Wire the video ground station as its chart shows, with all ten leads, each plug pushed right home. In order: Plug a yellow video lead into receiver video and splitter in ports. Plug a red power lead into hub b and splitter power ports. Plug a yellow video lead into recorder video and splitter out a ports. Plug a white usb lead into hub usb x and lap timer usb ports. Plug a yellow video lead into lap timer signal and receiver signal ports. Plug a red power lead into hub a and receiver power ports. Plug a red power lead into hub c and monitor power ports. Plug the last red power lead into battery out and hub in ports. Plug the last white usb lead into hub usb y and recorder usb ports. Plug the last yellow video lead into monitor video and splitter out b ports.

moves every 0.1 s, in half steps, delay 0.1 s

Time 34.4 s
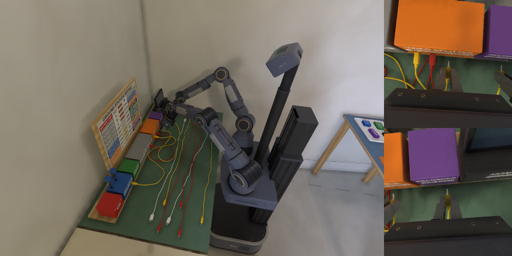C540 R462737551458591507518500598010e553641548 L456737520459591508518500598010e525658456

hold
L502498496
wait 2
R500498498 L500498498
R494498499 L494498497
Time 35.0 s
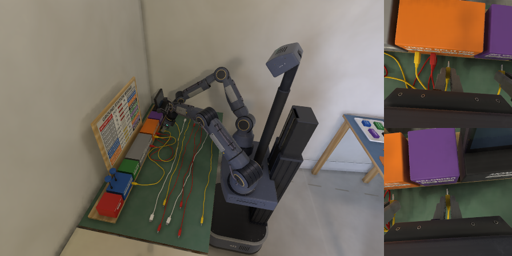C540 R462737551458591507518500598009e553641548 L456737520459591508518500598010e525657456

R488498501 L488500497
R486498501 L486500499
R486496501 L486500501
R486496503 L484498500500500502500
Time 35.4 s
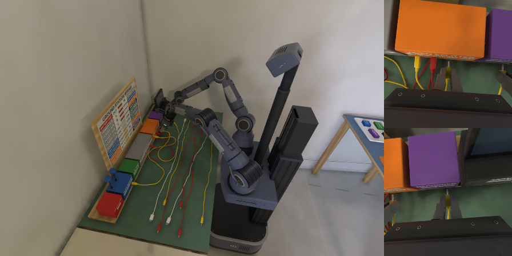C540 R459737551458591507518500598009e551643548 L454737520459591508518500598010e524659456

R484498502 L482496500
R482498502 L482498500
R480498504 L480496502
R480498504 L480496502
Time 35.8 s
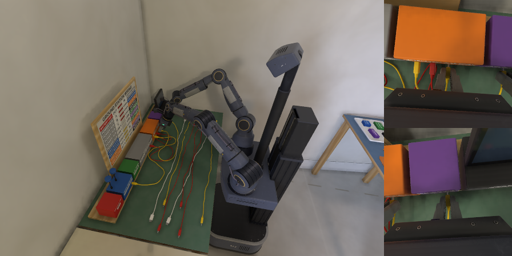C540 R456737552459591507518500598009e549645549 L451737520459591507518500598010e522663457

R478498504 L480496502
L480496502
hold
hold
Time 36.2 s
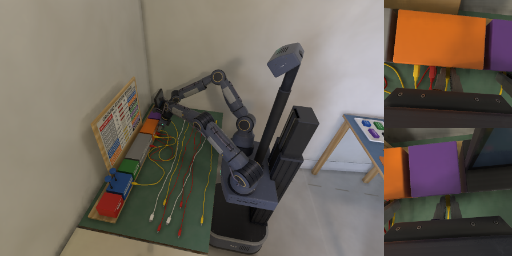C540 R455737552460591507518500598009e547646549 L449737521460591507517500598010e521666458

R494498501 L494496499
R498498500 L498496498
R502498498 L502496498
R502498498500500502511 L502496498502500502511
R502498498 L502496498
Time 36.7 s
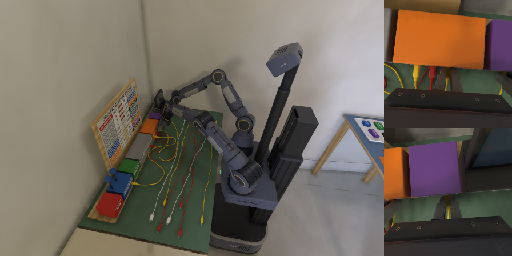C540 R455737552459591507518500598009e548645549 L449737521459591507518500598010e522664457

hold
hold
hold
hold
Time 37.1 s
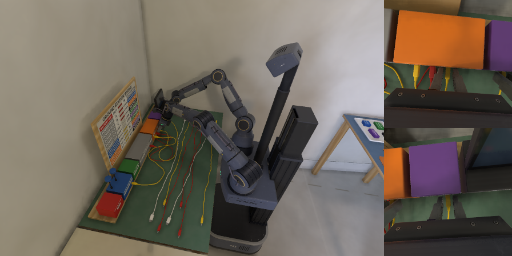C540 R455737552458591507517500598020e548645549 L449737521459591508517500598021e522664457

R504494498 L504494496
R508478497 L509474493
R512462497500502500500 L514454483500496500500
R520458500500512500500 L515456451500486500500
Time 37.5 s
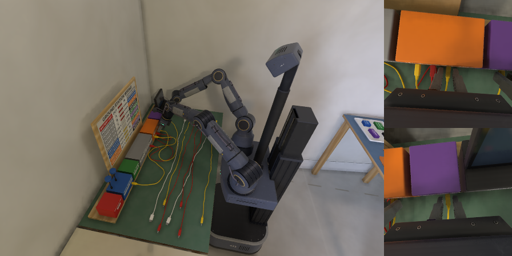C540 R456736552459591507518500598020e549644549 L450735520458591508518500598021e523662456

R528464503500522500500 L514472415500478500500
R530480505502528500500 L508488394500472500500
R527494507502530500504 L507498388500470500504
R525502508500530500500 L507502390498470498500
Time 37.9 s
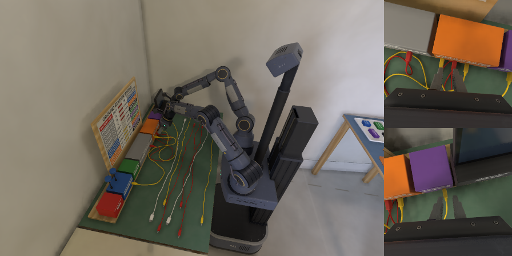C540 R461729553460591513532500595020e554638545 L452729505457590502503499600021e527648448

R527502509500532500500 L505502390498468498500
R529502507500532500500 L505502388500468500500
R527502507500532500500 L507504386500468500500
R527502509500532500500 L507502388500468500500
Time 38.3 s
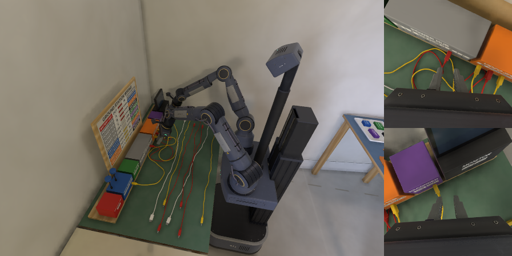C540 R467730555464591522553500585024e555635540 L453730480459591492479500598025e530639440

R527504509500532500500 L507502388498468500500
R527504507500532500500 L507502390498470500500e502482462
R527502507500532500500 L507504390500470500500e500484460
R528502505500532500500 L507504390500470500500
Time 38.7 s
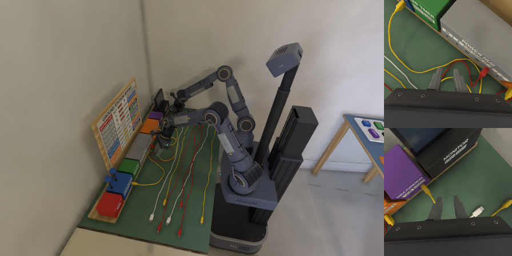C540 R473731557470591530572501569024e554633536 L455730456462591482457500590025e532633432

R529502507502532498500 L507502392500470500500
R529502507502530498500e495498493 L507502390500468500500
R529502507500532500500 L507502388500468500500
R529504507500532500500 L509504390498470500500
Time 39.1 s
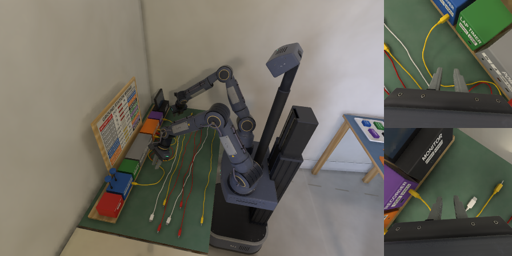C540 R478732559479590537587500550024e554632533 L456731432467591474437499577025e533630424

R528504505500530500500 L509504392498470500500
R527502507500532500500 L507502392500470500500
R529502507500532500500 L509502390500470500500
R530502505500532500500 L509502390500468500500
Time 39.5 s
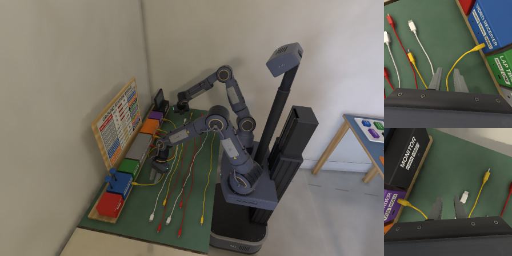C540 R485733561489591541596500527024e553631531 L457732408474591467421500561025e532629417

R530502505500532500500 L509502392500468500500
R527504507500530500500 L509504392500470500500
R527506507500530500500 L508504396500470500500
R522512504500526500500 L507508406500470500500
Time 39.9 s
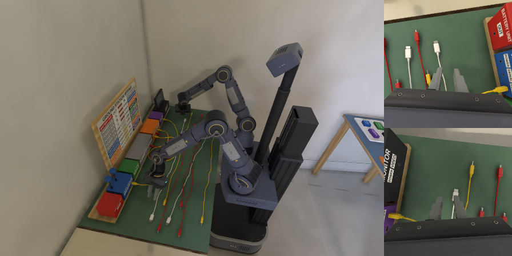C540 R491734562498591542600500503024e552631530 L459733384483591462409500540025e529630410

R514516501500522500500 L507514428498474500500
R510520501500516500500 L504520454498480500500
R506518501500510500500 L504522480500486500500
R504510500500506500500 L503512494
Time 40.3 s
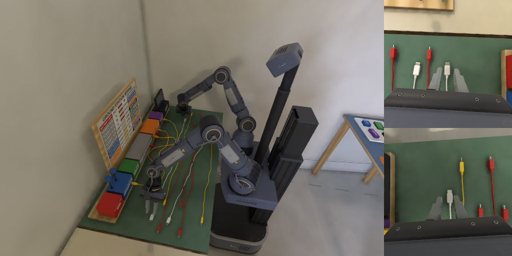C540 R494737563506591542599500486024e549633529 L460737368491591459402500522025e524633406

hold
hold
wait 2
L502500502
hold
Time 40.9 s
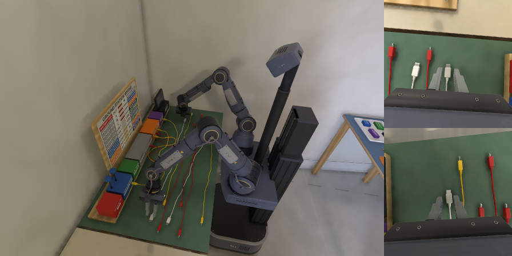C540 R494739563507591542599500483024e548633529 L460738367492591459402500519025e523634406

hold
hold
R504516500 L502516502
R508532503 L502532502
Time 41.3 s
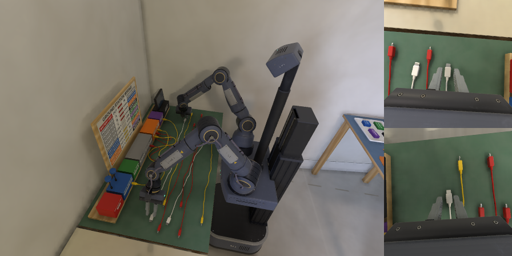C540 R494739563507591542599500483024e548633529 L460739368492591459402500519025e523634406

R506536503 L502536502
R504526502 L502526500
R504512500 L502512500
R502504500 L502502500
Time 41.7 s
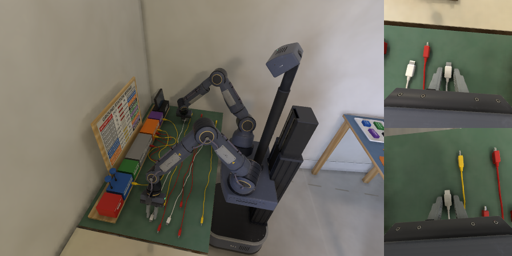C540 R495746563507591542599500483024e545636529 L460746368492591459402500519025e519638408

R500500500500498500500
R502498500500498500475 L500498498500500500475
hold
L502498500
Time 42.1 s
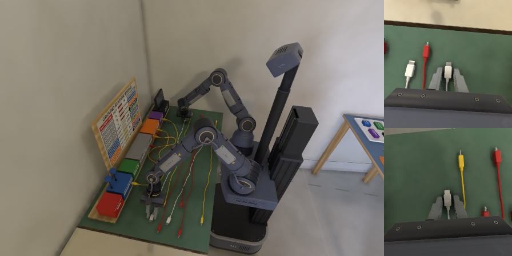C540 R495746563507591542599500484024e545636529 L460746368492591459402500519025e519638408

hold
hold
hold
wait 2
R499474492500494500500 L501474506500506500500
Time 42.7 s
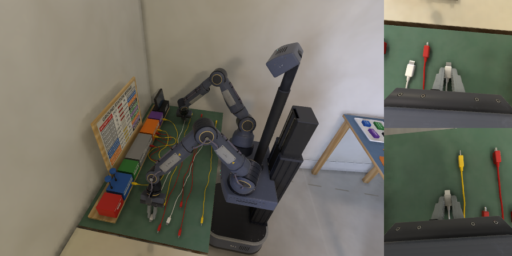C540 R495746563507591542599500484014e545636529 L460746368492591459402500519015e519638408

R496452482500486500500 L501452514500514500500
R486446460500476500500 L499446528500524500500
R476456439500468500500 L496456540500532500500
R467472424500466500500e511490487 L489472547500536500500
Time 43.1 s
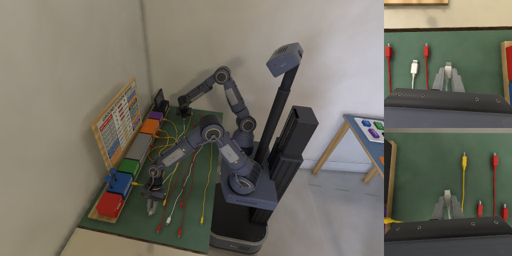C540 R493737557501591542600500498014e550632528 L459737373487591460405500532015e525633407

R464486418500464500500 L487486551500538500500
R462494414500462500500 L487494553500538500500
R462494412500462500500 L487494553500536500500
R462494414500464500500 L487494553500536502500
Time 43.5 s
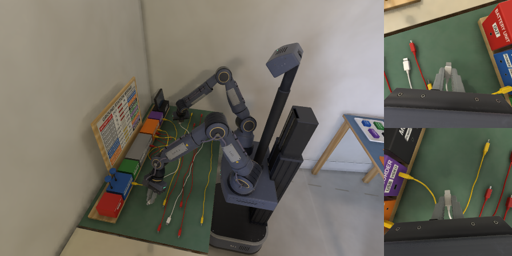C540 R484734539489590541597500526014e550630524 L456734384476591465418501558015e530629407

R462492414498464502500 L487494551500538502500
R462494412498462502500 L489492551502538500500
R463494410500462500500 L489492553502538500500
R464494414500464500500 L489494553500536500500
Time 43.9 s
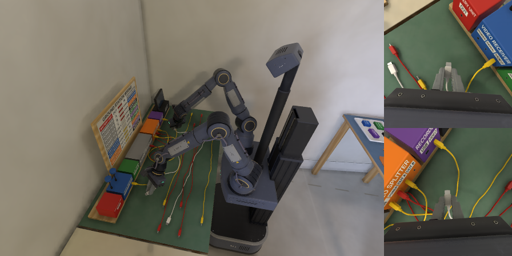C540 R476733519478591536585500552014e548631518 L453733396467591474438500579015e532628406

R462492414500462500500 L489494553500536500500
R464494412500462500500 L489492553500536500500
R464494412500464502500 L489494551500536500500
R462494412500462502500e473518483 L489494555502538500500
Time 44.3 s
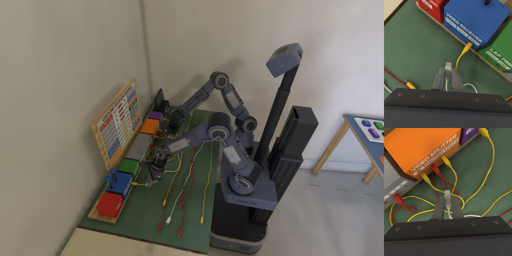C540 R467732500469591529567500574014e543633513 L450732408461591484462500593015e532628404

R462492412498462500500 L489492555502538500500
R464494412498462500500 L491492555500538500500
R466494412500464502500 L491494553500536502500
R466494412500464502500 L491494553500536502500
